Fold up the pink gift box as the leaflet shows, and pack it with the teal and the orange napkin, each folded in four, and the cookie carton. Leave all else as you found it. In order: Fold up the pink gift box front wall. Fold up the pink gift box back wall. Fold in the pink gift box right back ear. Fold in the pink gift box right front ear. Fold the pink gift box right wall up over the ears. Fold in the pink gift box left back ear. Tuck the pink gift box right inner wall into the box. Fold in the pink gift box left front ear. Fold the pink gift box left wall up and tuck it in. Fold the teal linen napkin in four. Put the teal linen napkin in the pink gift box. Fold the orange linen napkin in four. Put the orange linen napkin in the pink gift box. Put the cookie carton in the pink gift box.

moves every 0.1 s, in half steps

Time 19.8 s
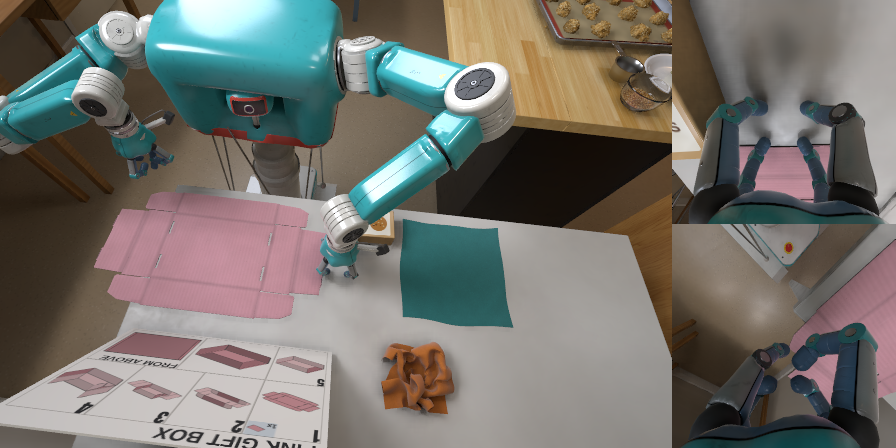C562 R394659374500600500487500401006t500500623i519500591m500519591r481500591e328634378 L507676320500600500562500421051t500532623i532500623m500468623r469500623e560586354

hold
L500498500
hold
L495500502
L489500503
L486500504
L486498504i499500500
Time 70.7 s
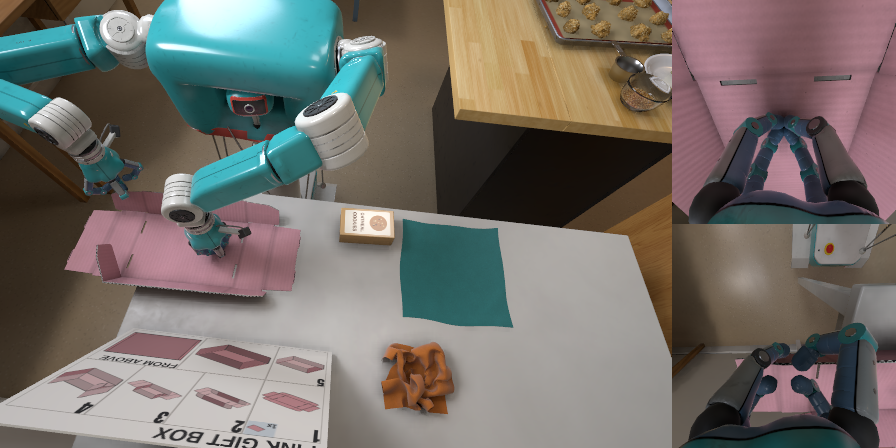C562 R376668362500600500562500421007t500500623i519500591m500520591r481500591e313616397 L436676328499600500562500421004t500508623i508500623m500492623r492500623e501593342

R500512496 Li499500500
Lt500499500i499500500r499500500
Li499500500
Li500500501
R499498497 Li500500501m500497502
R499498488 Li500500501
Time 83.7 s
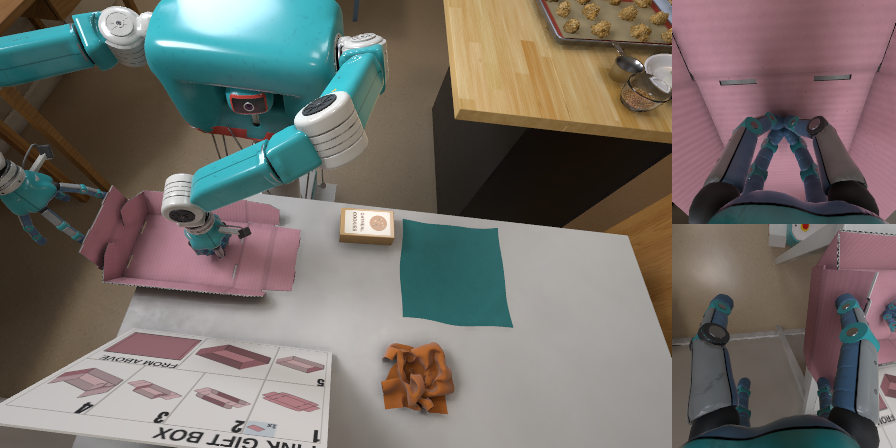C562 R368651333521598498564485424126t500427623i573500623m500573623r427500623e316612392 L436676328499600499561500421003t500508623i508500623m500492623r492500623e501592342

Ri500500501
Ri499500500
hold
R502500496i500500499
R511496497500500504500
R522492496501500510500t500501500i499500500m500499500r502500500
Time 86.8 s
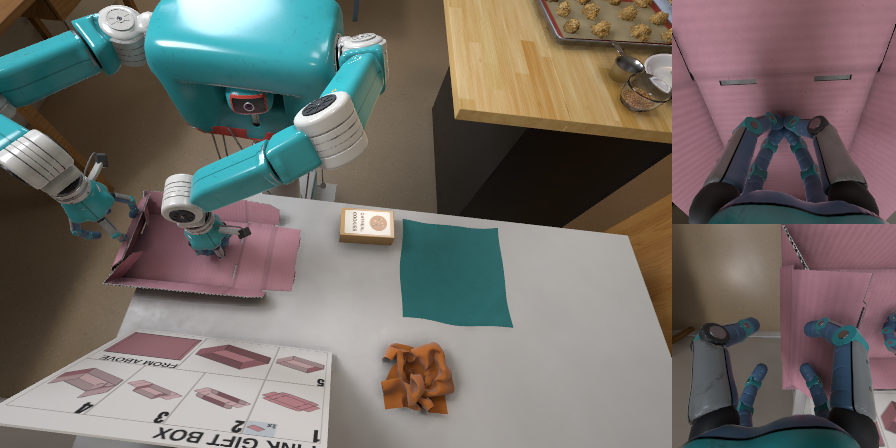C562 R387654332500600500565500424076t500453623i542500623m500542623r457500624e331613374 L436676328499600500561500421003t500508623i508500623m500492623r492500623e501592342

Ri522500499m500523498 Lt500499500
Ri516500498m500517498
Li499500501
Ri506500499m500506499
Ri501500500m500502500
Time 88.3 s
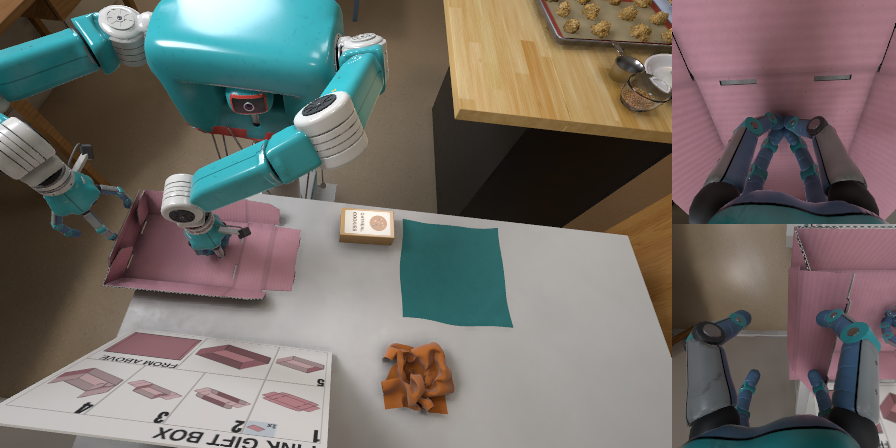C562 R384648332500600500565500424091t500447623i552500623m500552623r448500623e329610376 L436676328499600499561500421003t500508623i508500623m500492623r492500623e501592342

R496474498m500501500
R496474498e502480501
R496474498e501476503 Lm500496503
R499480497e498478504
Re502492501
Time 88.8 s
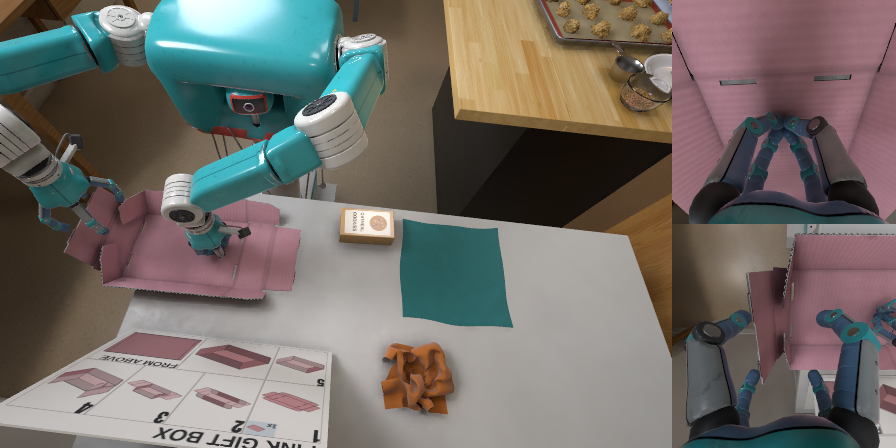C562 R383642332500600500565500424092t500447623i552500623m500552623r448500623e329605376 L436676328499600499561500421003t500508623i508500623m500492623r492500623e501592342

R498498499
hold
hold
R513502498500500496500t500502500i498500500m500498500r501500500
R525504495499500493500t500505500i495500500m500495500r505500500
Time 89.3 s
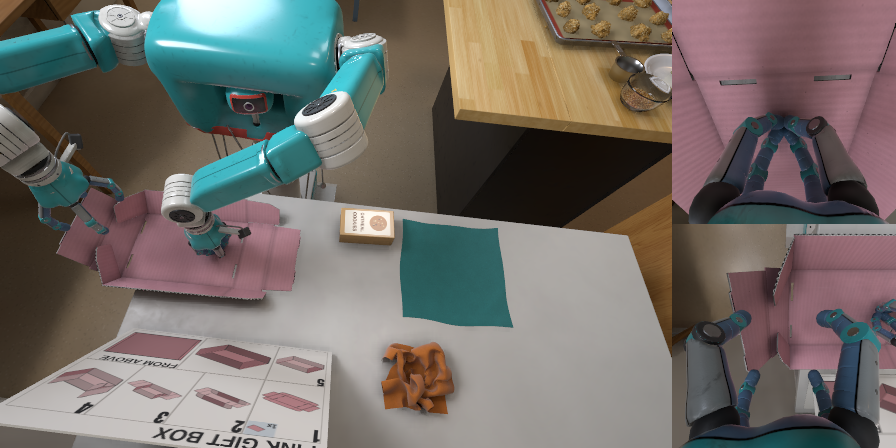C562 R384642332501600500565499424092t500447623i552500623m500552623r448500623e329605376 L436676328499600500561500421003t500508623i508500623m500492623r492500623e501592342

R530504496499500490500t500505500
R532504495499500490500i495500500m500495500r505500500
R531504496500500491500t500502500i495500500m500495500r505500500
R530504496500500491500i495500500m500495500r505500500
R527506496499500490500t500497500i495500500m500495500r505500500
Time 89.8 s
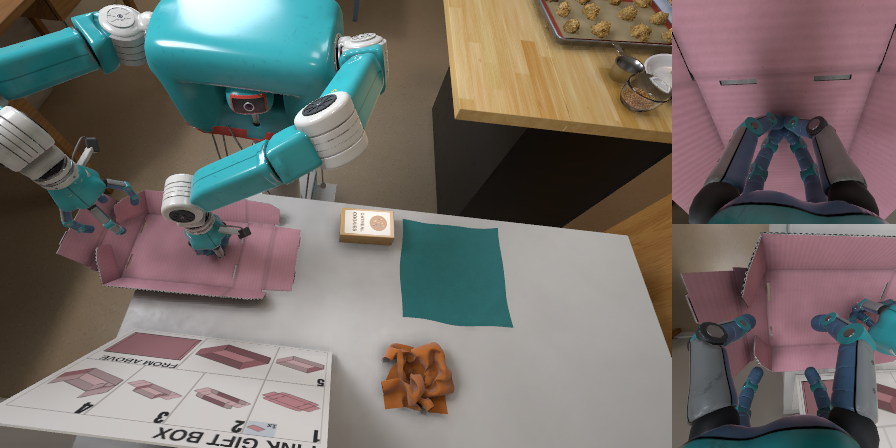C562 R392643331509600499565494424080t500452623i546500623m500546623r454500623e332607373 L436676328499600500561500421003t500508623i508500623m500492623r492500623e501592342

R525510495499500490500i495500500m500495500r505500500 Lm500496502
R522516496500500491500i495500500m500495500r505500500
R517522498500500491500i495500500m500495500r505500500
R513526498499500490500i495500500m500495500r505500500
R509528496499500490500i495500500m500495500r505500500
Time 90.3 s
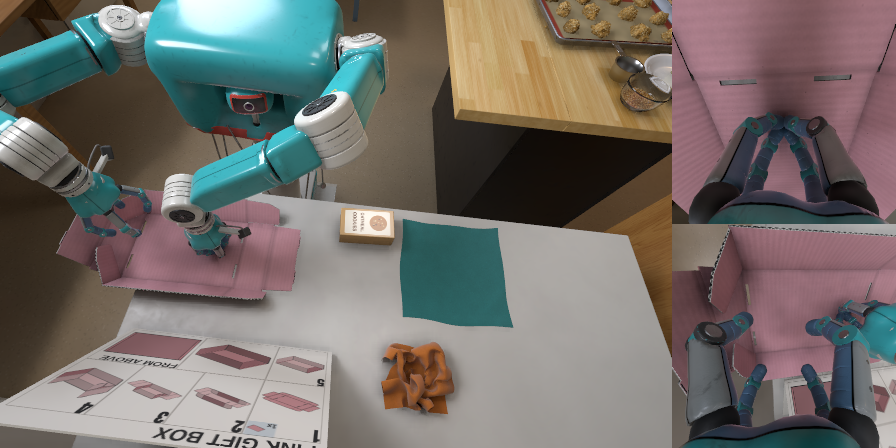C562 R398648331517598499564488424076t500449623i539500623m500539623r461500623e332612373 L436676328499600500561500421003t500508623i508500623m500492623r492500623e501592342

R508528498500500491500i495500500m500495500r505500500
R508528498500500491500i495500500m500495500r505500500
R505528498i495500500m500495500r505500500
R503526499i495500500m500495500r505500500
R501526498i495500500m500495500r505500500
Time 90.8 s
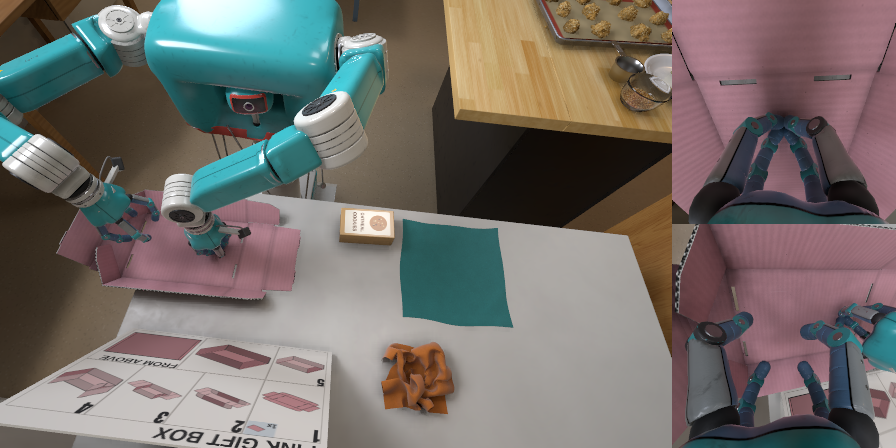C562 R400656331524597498563483424069t500449623i532500623m500532623r468500623e331617373 L436676328499600500561500421003t500508623i508500623m500492623r492500623e501592342

R499524497i495500500m500495500r505500500
R499524497i495500500m500495500r505500500
R501524498i495500500m500495500r505500500
R501524498i495500500m500495500r505500500 Lt500500499m500495502
R500524500i495500500m500495500r505500500
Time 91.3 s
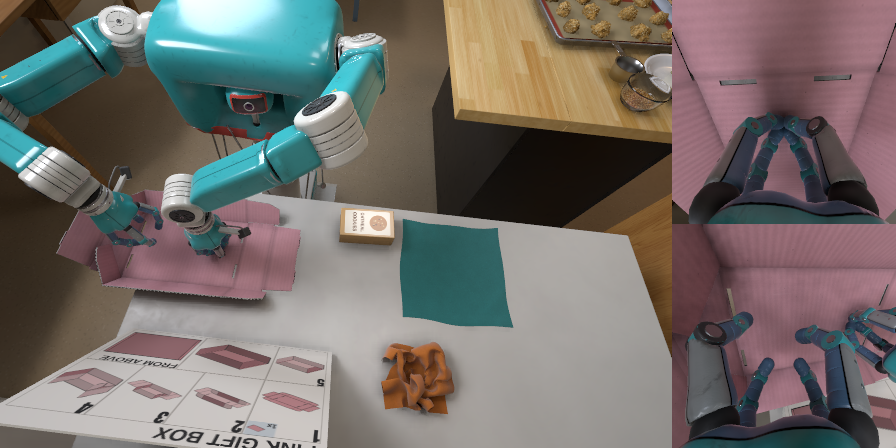C562 R400663330524597498563483424062t500449623i525500623m500525623r475500623e331621374 L436676328499600500561500421003t500508623i508500623m500492623r492500623e501592342

R498524499i495500500m500495500r505500500e495506504 Li501500500
R499524497i495500500m500495500r505500500 Lt500499500
R499524497i495500500m500495500r506500500
R500524500i495500500m500495500r506500500 Li500500501
R500524500i495500500m500495500r506500500
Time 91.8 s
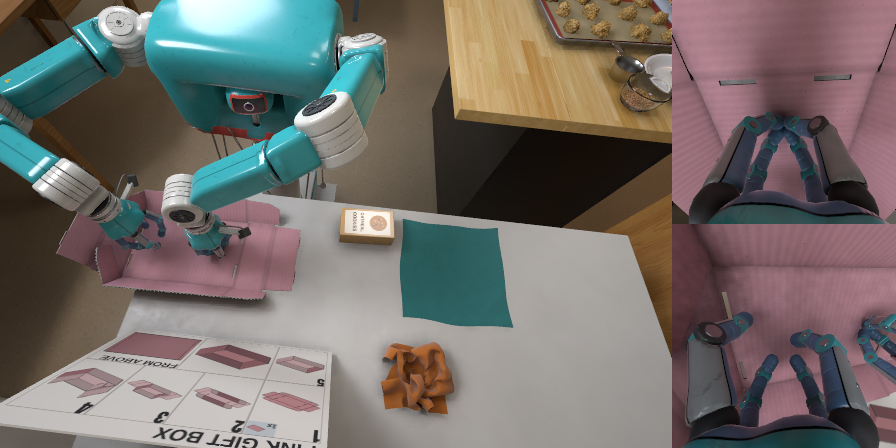C562 R400670330524597498563483424055t500449623i518500623m500518623r483500624e331624374 L436676328499600499561500421004t500508623i509500623m500492623r492500623e501592342

R501522498i495500500m500495500r506500500 Lm500496503
R501514498i495500500m500495500r506500500 Lt500500501r501500501
Ri494500500m500495500r506500500
Ri494500500m500494500 Li500500501
Rt500506500i494500497m500495497r506500497
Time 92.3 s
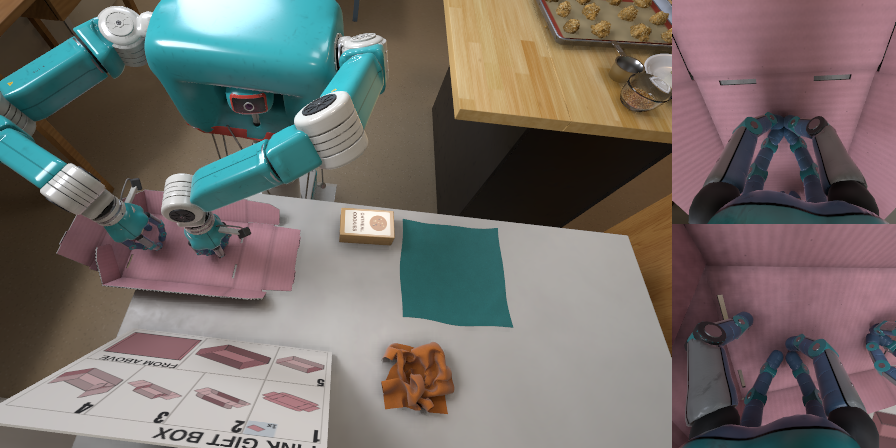C562 R401673330523597498563484424048t500449623i511500624m500511624r490500624e331625374 L436676328499600499561500421003t500508623i508500623m500492623r492500623e501592342

Rt500516499i485500491m500484491r516500490
Rt500526496i475500481m500475481r526500480
Rt500528493i472500476m500471476r529500475
Rt500521493i472500477m500469476
Rt500513495m500470476r527500477
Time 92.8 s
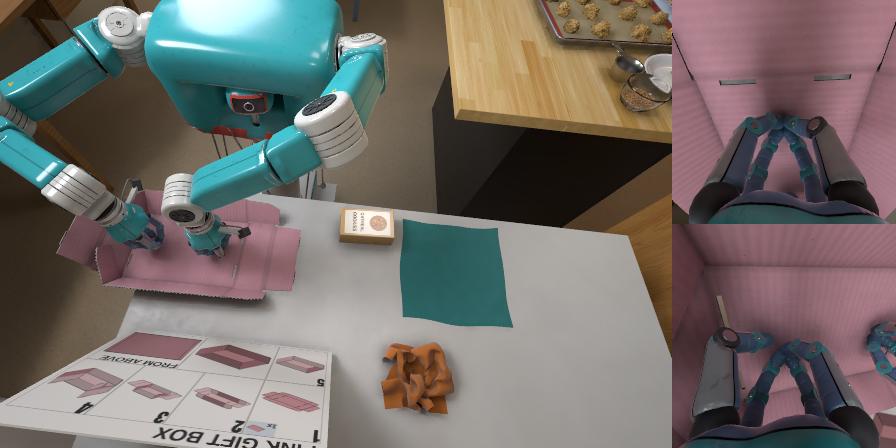C562 R401674330524597498563483424017t500477618i504500620m500507621r496500620e331626374 L436676328499600499561500421003t500508623i508500623m500492623r492500623e501592342

Rt500494506i504500503m500502502r496500503
Rt500492508i504500503
Rt500493506
Rt500501502
Rt500505500r499500500 Lt500500499
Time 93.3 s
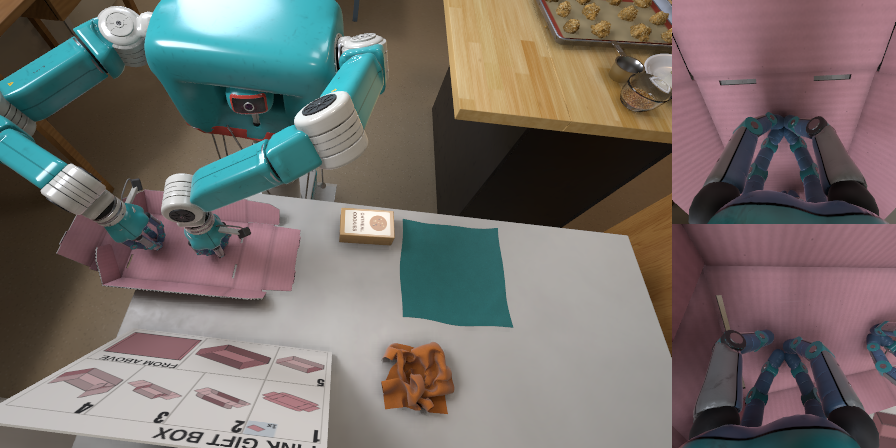C562 R401673330524597498563483424019t500477623i508500623m500510623r492500623e331626374 L436676328499600499561500421003t500508623i508500623m500492623r492500623e501592342

Rt500505500
Rt500499500i514500500m500513500r486500500 Lm500495503r500500499
R499498497500500504500t500490500i523500500m500521500r477500500 Lt500499500
R501496498501500510500t500488500i522500500m500521500r478500500
R503496499501500512500 Lm500495503
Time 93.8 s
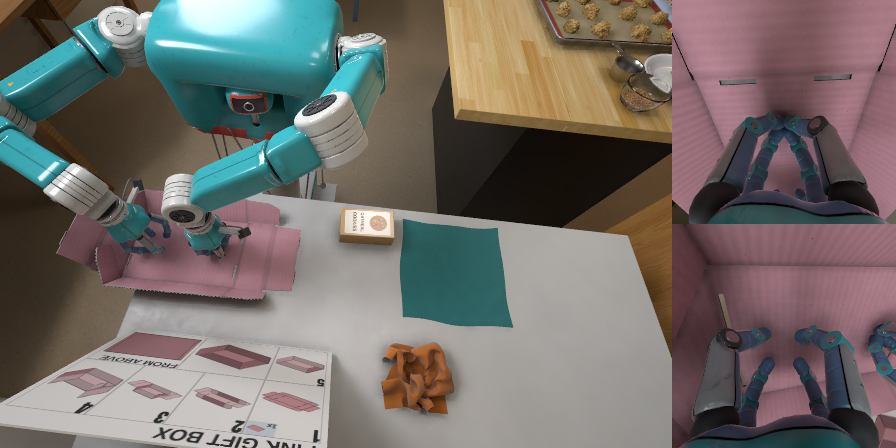C562 R401673330520598498564485424040t500472623i525500623m500525623r475500623e332625373 L436676328499600500561500421003t500509623i508500623m500492623r491500623e501592342

R503496499501500512500
R503498499501500510500t500499500 Lr501500500
R502498496501500510500
R501500498501500512500
R501500498501500512500 Lm500494503
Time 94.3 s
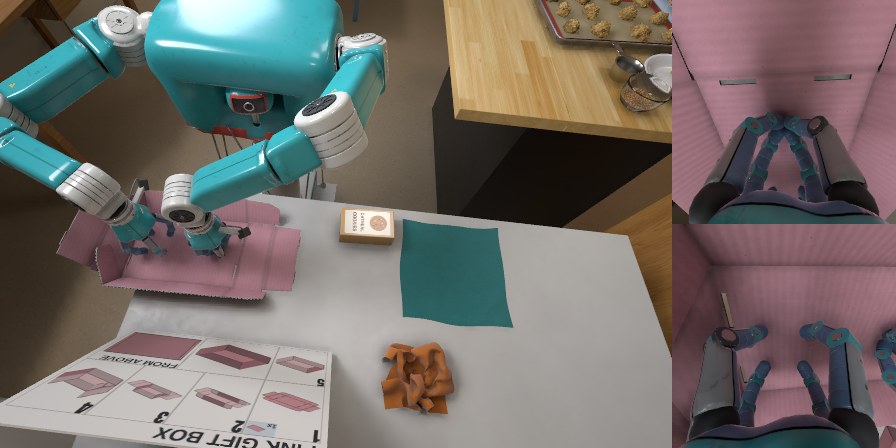C562 R401673330509600499565493424050t500468623i532500623m500532623r468500623e336623370 L436676328499600500561500421003t500509623i508500623m500492623r491500623e501592342

R503500499501500510500
R501502498501500510500
R501502498501500510500
R501502498501500510500
Lt500499500
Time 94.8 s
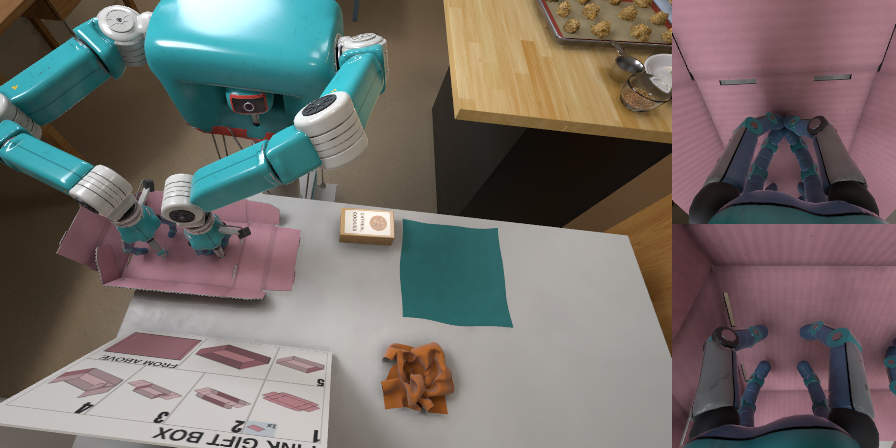C562 R401674330500600500565500424050t500468623i532500623m500532623r468500623e339622367 L436676328499600499562500421003t500509623i508500623m500492623r491500623e501592342

hold
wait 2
R500502500
R500504500
R501506498 Lr502500500
R499506497
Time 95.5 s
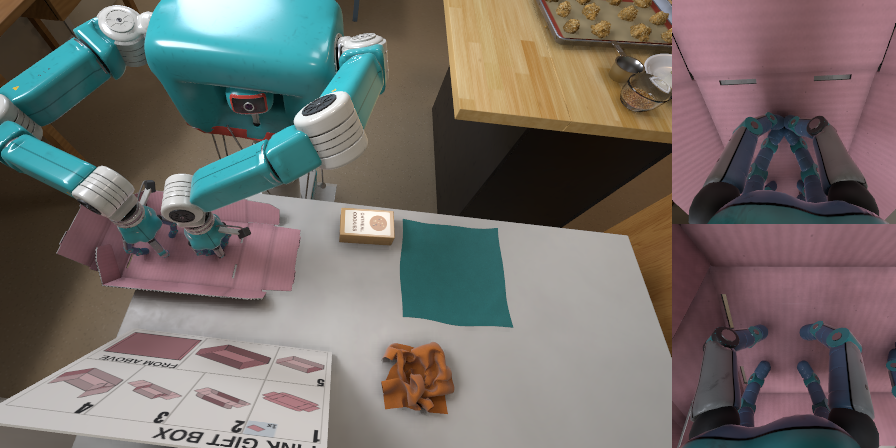C562 R401675330500600500565500424050t500468623i532500623m500532623r468500623e340622367 L436676328499600499562500421003t500508623i508500623m500492623r491500623e501592342

R498506499
R498500499
Lt500498500
hold
Li501500501
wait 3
R499506497
R499512497
R498516499
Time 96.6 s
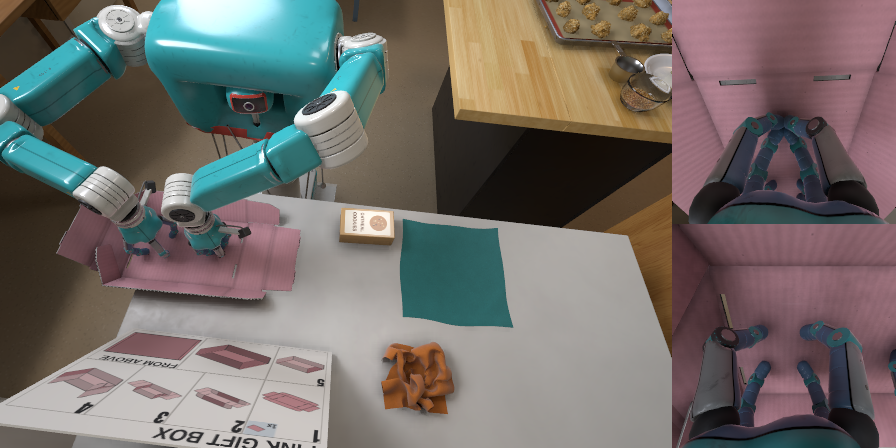C562 R401675330500600500565499424050t500468623i532500623m500532623r468500623e340623367 L436676328499600499562500421003t500508623i508500623m500492623r492500623e501592342

R498520499 Lt500499499
Rr500500501
hold
R499522497i500500501
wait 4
R496500498
R496498498503500499500t500495501i506500502m500505501r494500502
R497492494t500486501i516500501m500514501r483500501
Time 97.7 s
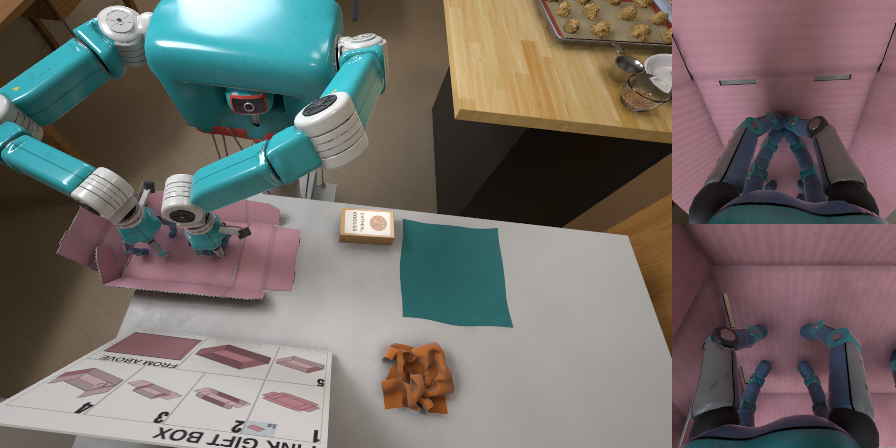C562 R401675330500600501565500424055t500466623i534500624m500534623r468500624e340623367 L436676328499600499561500421003t500508623i508500623m500492623r492500623e501592342

R498484492t500479500i524500499m500521500r473500499 Lr501500500
R498478487500500500500t500480499i522500498m500521499r474500498
R496476486i513500499m500514499r486500499
R498476487r496500499
R498478487t500498500r501500500
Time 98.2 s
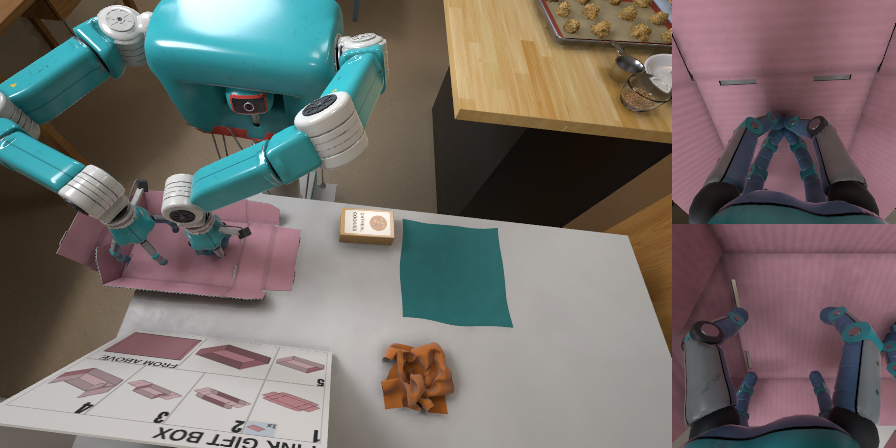C562 R400670328500600500565500424099t500444623i557500623m500556623r442500623e340620367 L436676328499600499561500421003t500508623i508500623m500492623r492500623e501592342

R498478487 Li502500502
R496480486
R496482482
R498486478 Lt500499500
R498488478
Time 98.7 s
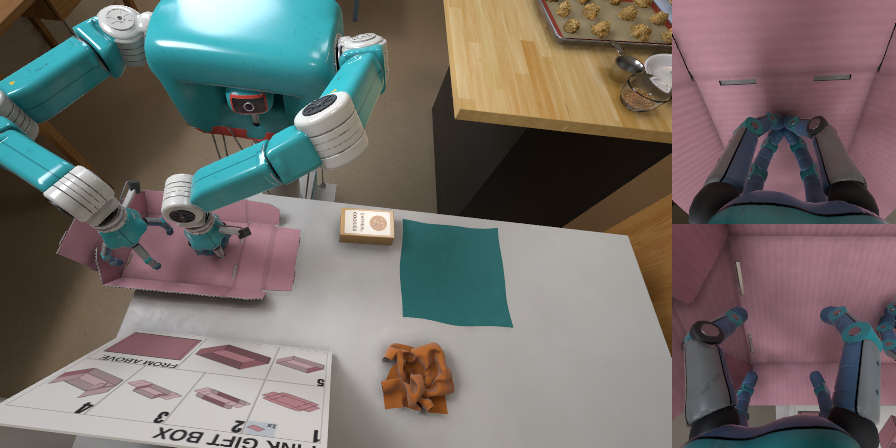C562 R399665323500600501565500424100t500443623i557500623m500556623r443500623e342618365 L436676328499600500561500421003t500508623i508500623m500492623r492500623e501592342

R498490478
R498490478
R500488479
R500488479
R498490478
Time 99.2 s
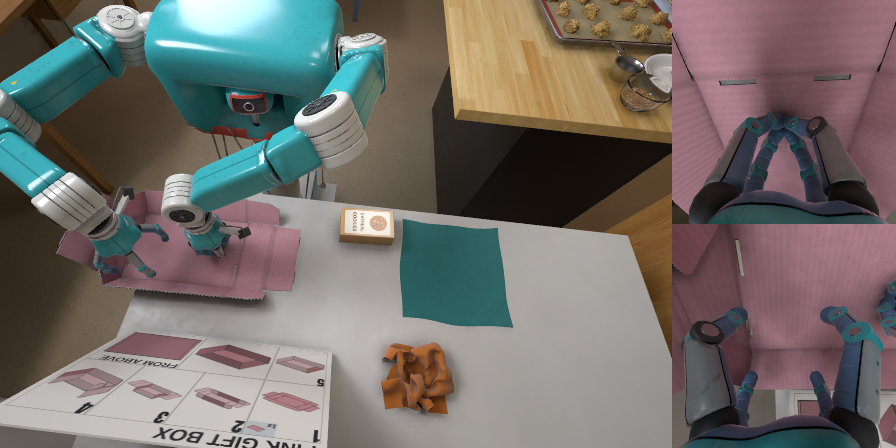C562 R399662318500600501565500424100t500443623i557500623m500556623r443500623e345616364 L436676328499600499562500421003t500508623i508500623m500492623r492500623e501592342

R497494476 Li503500501r500500499
R496500473
R497504471
R497504471 Lr501500500
R499502472
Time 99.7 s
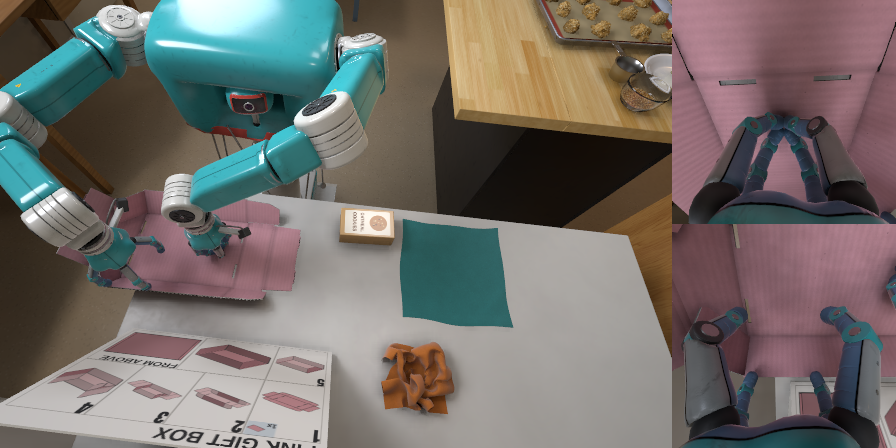C562 R399663311500600501565500424100t500443623i557500623m500556623r444500623e348616362 L436676328499600499562500421003t500508623i508500623m500492623r491500623e501592342

R498504474 Lr501500500
R496510482
R498516492 Lr501500500
R500520496
R499522497
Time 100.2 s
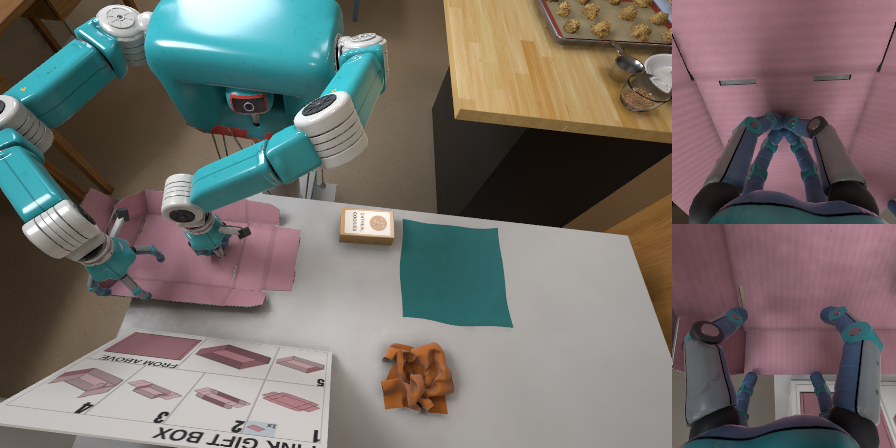C562 R398666307500600500565500424101t500443623i557500623m500557623r442500623e351618361 L436676328499600499562500421003t500508623i508500623m500492623r491500623e501592342

R499522497 Li502500502
R499520497
R500518500
R500518504r501500501 Lt500500499i503500502
R499518506m500499500 Lt500500499
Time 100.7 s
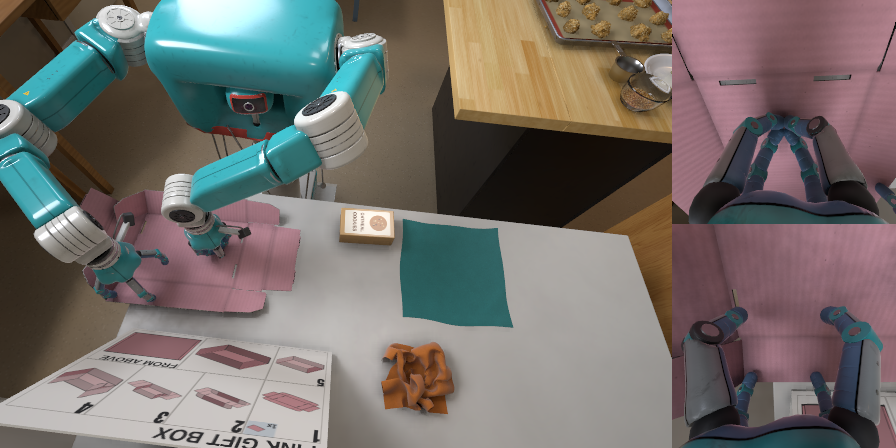C562 R398671308500600500565500424101t500443623i557500623m500557623r442500623e351621361 L436676328499600499561500421004t500508623i508500623m500492623r491500623e501592342

R499518506r502500501 Lt500500499r502500500
R499518506 Lt500499500
R499516506
R500512509r503500500
R501508512
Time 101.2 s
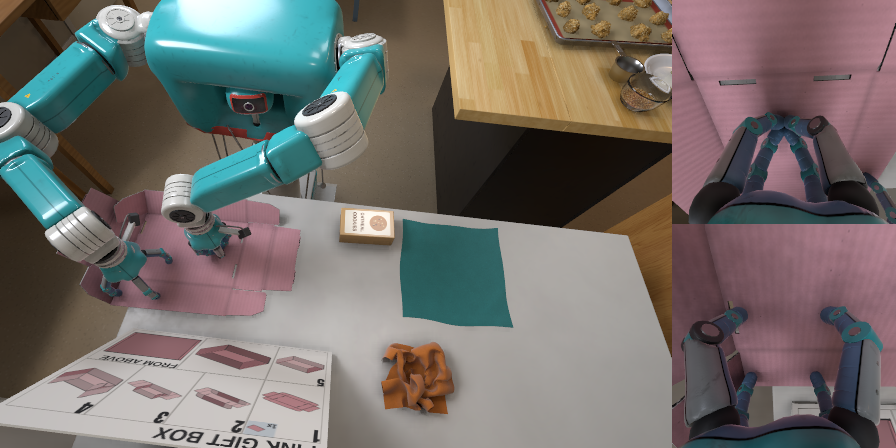C562 R398675310500600500565500424100t500443623i557500623m500557623r442500623e349623362 L436676328499600499561500421004t500509623i508500623m500492623r491500623e501592342

R501506512r504500500e495498502
R501506512
R500508513
R500510513
Rr504500501 Lt500499500
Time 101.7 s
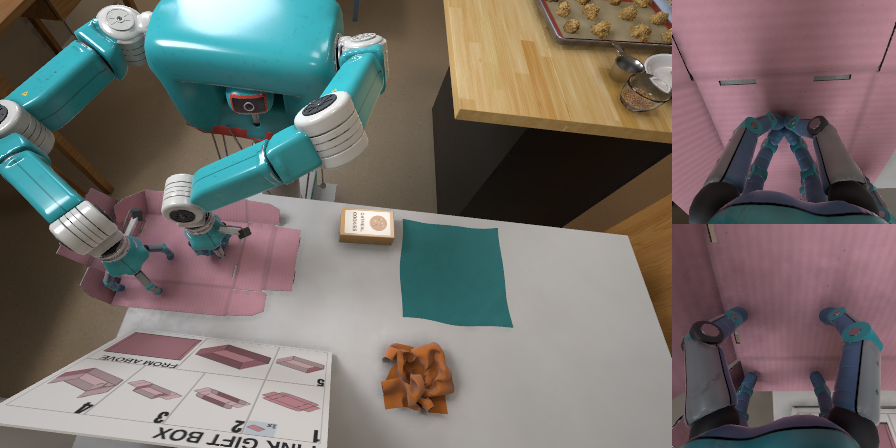C562 R399675313500600500565499424100t500443623i556500623m500557623r442500623e347623363 L436676328499600499561500421004t500509623i508500623m500492623r491500623e501592342

hold
R498510504r505500501
Lr502500500
Rr506500501
R498514504i502500500
R498516504
R499500497500500500500r507500501
R500500500502500501500i503500500
Ri502500500
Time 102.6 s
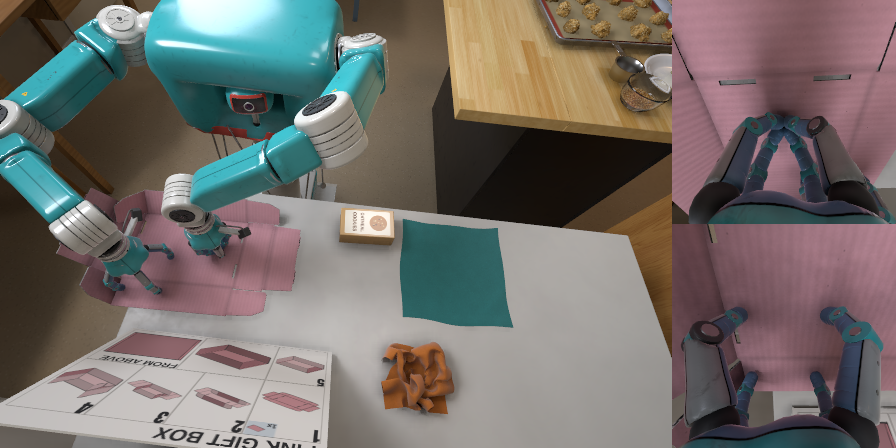C562 R399675313500600500565500424100t500443623i557500623m500557623r443500623e347623363 L436676328499600499561500421004t500508623i508500623m500492623r492500623e501592342

Ri500500501r505500501 Lr502500500
Ri499500500
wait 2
R499504502
R499510502r504500501
R499514502503500499500
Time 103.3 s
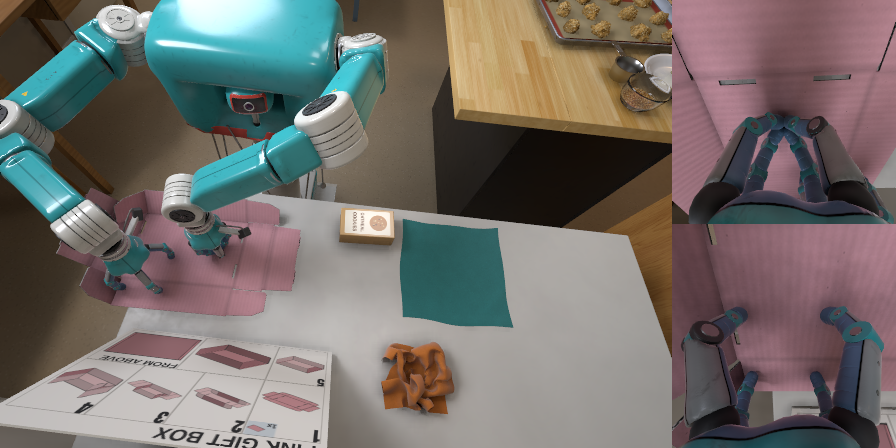C562 R399675313500600499565500424100t500443623i557500623m500557623r444500623e347623363 L436676328499600499561500421004t500508623i508500623m500492623r492500623e501592342

R499518502
R499520502 Lm500495503
Rr504500501
R497522501i500500501 Lt500499500
Li503500502
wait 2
Lr502500499
hold
Rt500501500r503500501
hold
R499502497500500500500i499500501m500501500
Ri499500501 Lt500499499
R498508499503500499500i499500501
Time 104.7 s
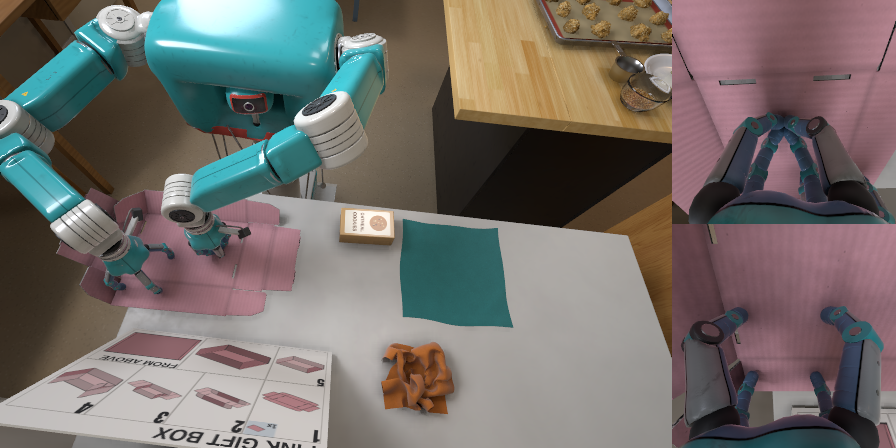C562 R399675313500600499565500424100t500444623i557500623m500557623r444500623e347623363 L436676328499600499561500421003t500508623i508500623m500492623r492500623e501592342

R499504502i499500501m500499500r502500501
R499498502504500500500m500499500
R498492499r502500501 Lt500499500
R499486497 Lt500499500
R500480500i500500499r501500500 Lt500499500
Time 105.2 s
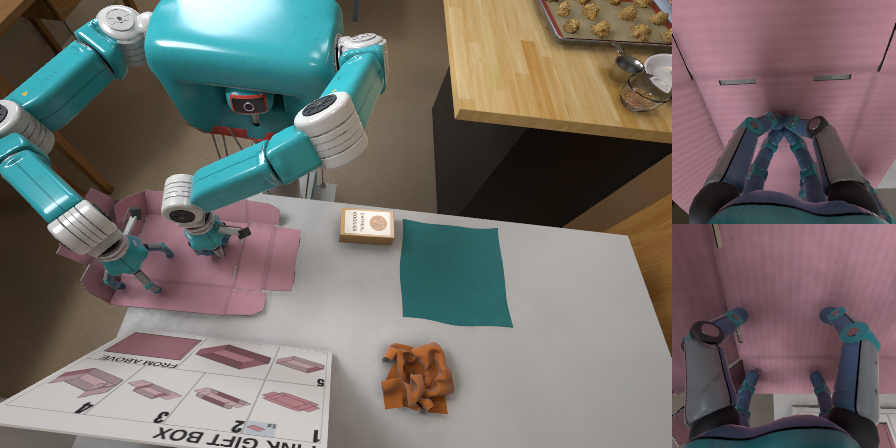C562 R399674313500600501565501424099t500444623i557500624m500557623r445500624e348622362 L436676328499600500561500421003t500508623i508500623m500492623r492500623e501592342

R499474502t500499500 Lt500499500
R501470503r498500499 Lt500500499
R501470503 Lt500500499
R501472503 Lt500499500
R500472504 Lt500499500
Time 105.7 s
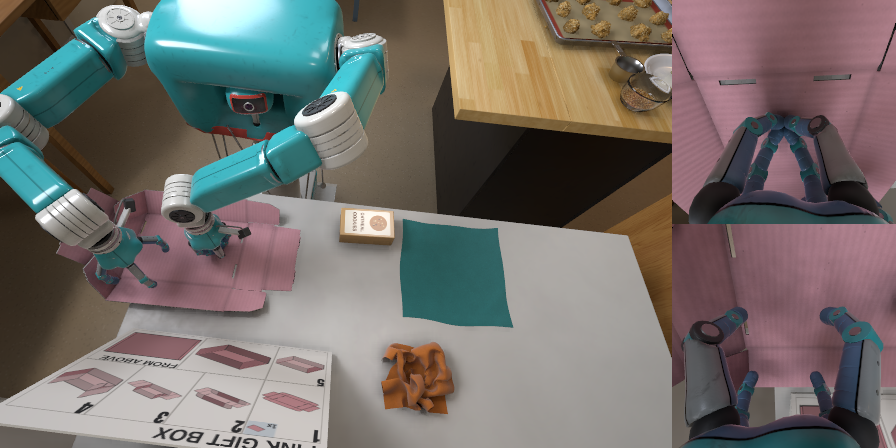C562 R399667314500600501565501424100t500443623i556500623m500557623r444500623e347619362 L436676328499600500561500421004t500509623i508500623m500492623r492500623e501592342

R499474502
R499476497
R500476496
R500476496
R500478496
